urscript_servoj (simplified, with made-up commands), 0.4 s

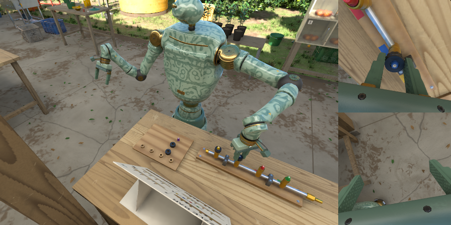R joints 23 19 44 118 132 165 77, 409 -501 143, 48 0 -88, 0 -100 0, 110. L joints 64 84 -66 100 113 -96 97, 411 501 107, 1 0 -100, 79 -61 1, 31. Torso joints 311. Base. Camera 967 521 791, -59 -45 -67, -60 80 0
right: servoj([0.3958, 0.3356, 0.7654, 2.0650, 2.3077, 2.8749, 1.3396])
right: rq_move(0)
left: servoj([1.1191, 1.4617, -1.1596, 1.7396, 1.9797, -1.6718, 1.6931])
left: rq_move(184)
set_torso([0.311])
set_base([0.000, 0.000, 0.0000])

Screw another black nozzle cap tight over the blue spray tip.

right: servoj([0.3962, 0.3358, 0.7641, 2.0652, 2.3070, 2.8753, 1.3403])
left: servoj([1.0874, 1.4516, -1.1355, 1.7263, 1.9814, -1.6735, 1.1803])
left: rq_move(198)
set_base([0.000, 0.000, -0.0003])
